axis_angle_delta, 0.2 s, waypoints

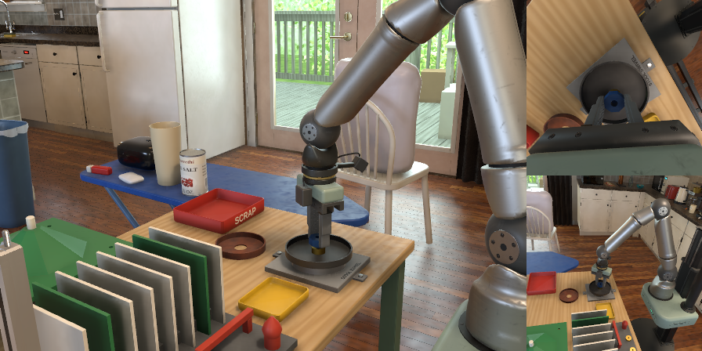R 425 -70 67, 0 0 -100, -84 54 0, 34. Base. Camera -58 817 533, 54 -78 -32, -83 -56 -2

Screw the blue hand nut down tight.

position: 0.0 0.1 0.0; rotation: 0.25 0.60 -0.76 0.2; gripper: 2.4
base: 0.0 0.0 0.0
